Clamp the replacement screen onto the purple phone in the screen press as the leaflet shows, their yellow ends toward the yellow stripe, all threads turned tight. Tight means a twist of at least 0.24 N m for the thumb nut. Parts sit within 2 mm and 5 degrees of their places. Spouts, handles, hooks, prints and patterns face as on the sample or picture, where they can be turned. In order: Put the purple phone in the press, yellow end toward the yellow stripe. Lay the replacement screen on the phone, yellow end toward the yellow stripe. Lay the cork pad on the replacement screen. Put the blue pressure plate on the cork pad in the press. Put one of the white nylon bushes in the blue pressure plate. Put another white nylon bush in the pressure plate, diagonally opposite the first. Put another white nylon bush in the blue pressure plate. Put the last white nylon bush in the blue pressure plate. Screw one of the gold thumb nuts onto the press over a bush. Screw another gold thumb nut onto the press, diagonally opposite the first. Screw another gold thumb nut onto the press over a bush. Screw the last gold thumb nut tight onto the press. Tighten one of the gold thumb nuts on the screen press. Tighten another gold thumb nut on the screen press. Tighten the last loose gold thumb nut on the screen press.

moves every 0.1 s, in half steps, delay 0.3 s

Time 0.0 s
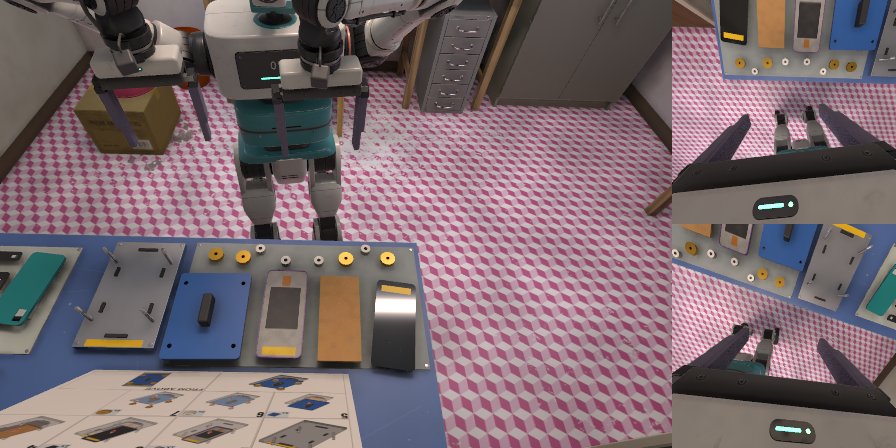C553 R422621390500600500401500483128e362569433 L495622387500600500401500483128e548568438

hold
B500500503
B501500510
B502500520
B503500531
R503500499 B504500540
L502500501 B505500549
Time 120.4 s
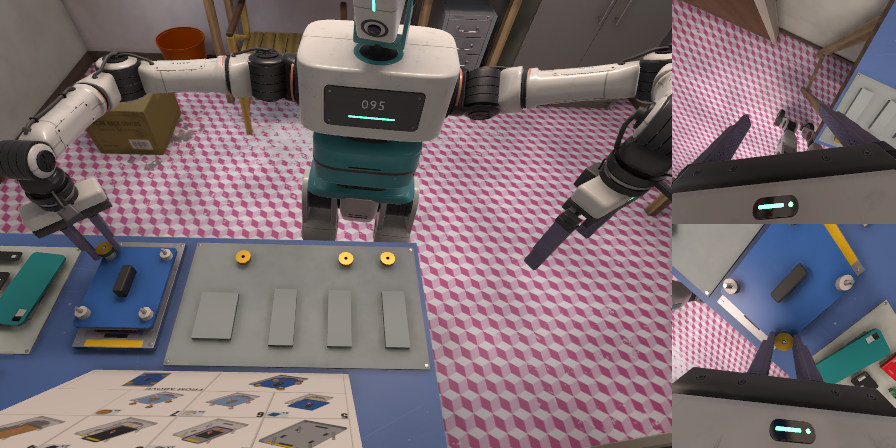C553 R379671356500600500421500439032e387613430 L603635339500600500413500450128e648584397

R500500500500604500500
R500500500500606500500
R500500500500608500500
R500500500500608500500
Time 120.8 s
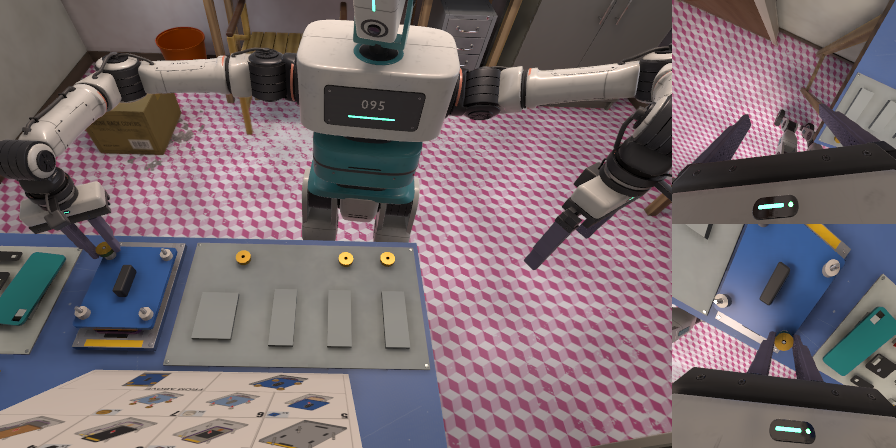C553 R379671356500600500405500468032e387613430 L603635339500600500413500450128e647584397

R500500500500608500500
R500500500500608500500e502494501
R500500500502608501500
R500500500502608501500
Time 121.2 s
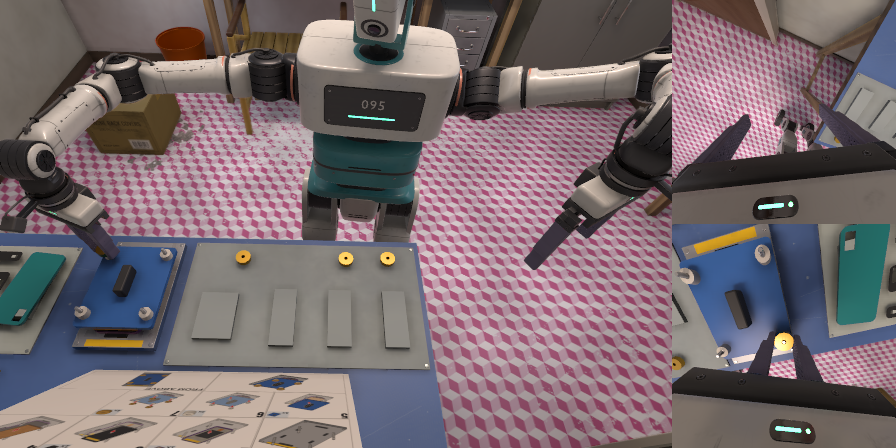C553 R379671356500600500411500546032e387614430 L603635339500600500413500450128e648584397

R500500500502608501500
R500500500502608501500
R500500500502608501500
R500500500502608501500
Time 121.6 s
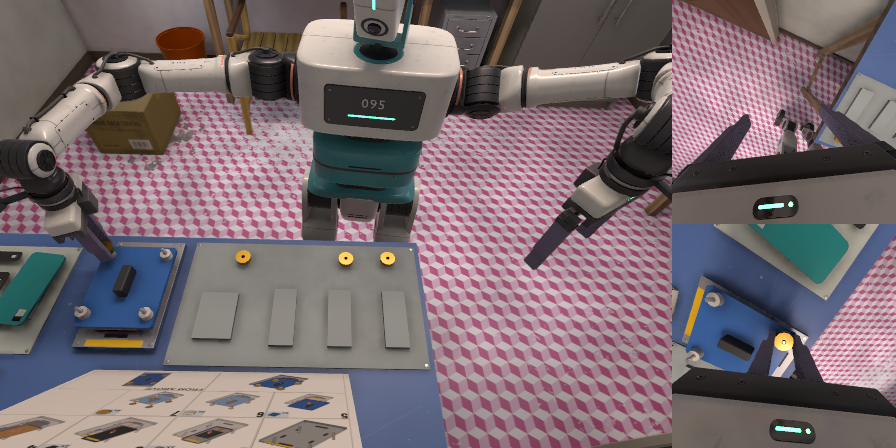C553 R379671356500600500472500596032e387613430 L603635339500600500413500451128e648584397

R500500500502608501500
R500500500500602500500e501494498 Le499500502
R500500500500564500500
hold
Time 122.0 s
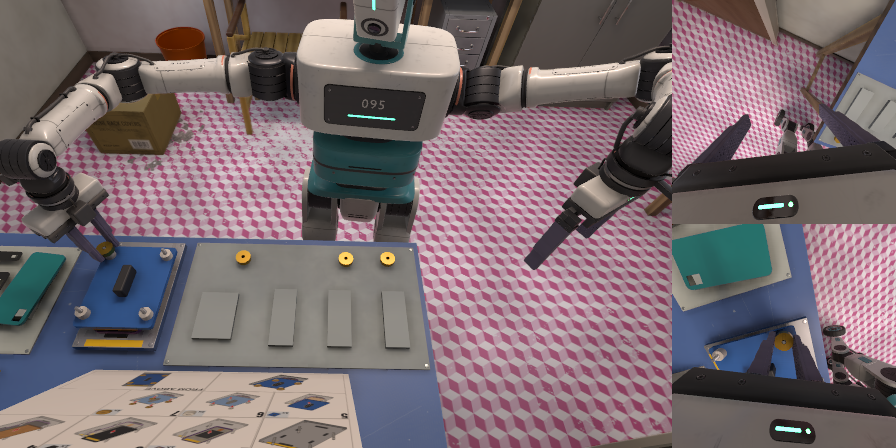C553 R379671356500600500551500586032e387614430 L603635339500600500413500450128e648584397

R500500500500504500500
hold
hold
R500500500501500498512
